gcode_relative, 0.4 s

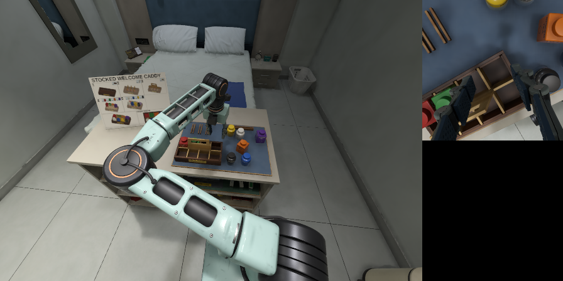R 510 179 929, 17 -3 -99, -24 -97 -1, 56. Base. Camera -3 144 1480, 64 8 -76, 12 -99 0

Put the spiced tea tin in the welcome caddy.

G91 G1 X8.4 Y-91.9 Z-0.1 A-0.2 B0.0 C-12.4 S56.2
